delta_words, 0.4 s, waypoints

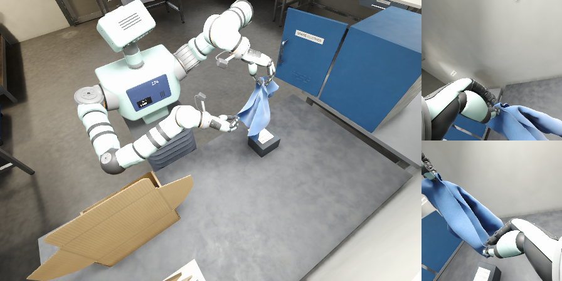R 52 586 547, 67 35 65, 63 20 -75, 0, tips 12 34 106, 18 42 106, 3 41 106. L 134 428 549, 21 97 -8, -97 22 13, 1, tips 13 -34 103, 17 -48 105, 3 -48 104. Base. Camera 925, -6 79 61, 100 7 0

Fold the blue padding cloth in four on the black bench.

R left 17 up 19 near 13 tipnear 10 ccw 1 tipleft 5t502514495i499492497m501496498 L right 13 down 13 away 12 tipnear 4 cw 6 tipleft 3 close 1t501495498i500503498m500499500 B500500500
